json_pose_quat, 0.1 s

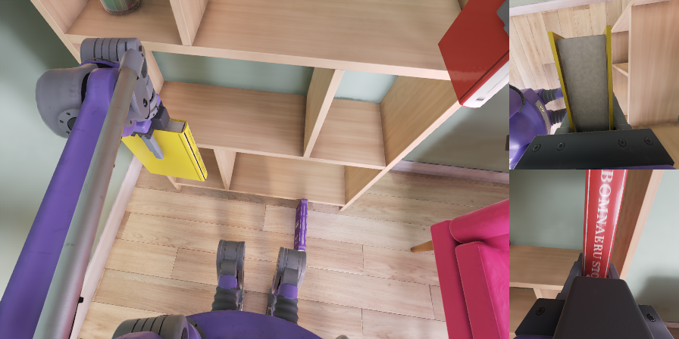R 438 -294 1070, 100 1 -9, 1 -100 0, 32. L 338 265 772, 0 6 -100, 100 -3 0, 32. Head 8 64. Camera 70 9 1269, 43 6 -90, 14 -99 0
{"right": {"position": [0.438, -0.294, 1.070], "rotation": [0.003, -0.737, -0.001, -0.676], "gripper": 0.032}, "left": {"position": [0.338, 0.265, 0.772], "rotation": [0.023, -0.716, -0.697, -0.022], "gripper": 0.032}, "head": [0.139, 1.119]}

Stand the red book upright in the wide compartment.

{"right": {"position": [0.485, -0.316, 1.066], "rotation": [-0.001, -0.724, 0.001, -0.689], "gripper": 0.000}, "left": {"position": [0.336, 0.273, 0.789], "rotation": [0.026, -0.734, -0.678, -0.025], "gripper": 0.000}}
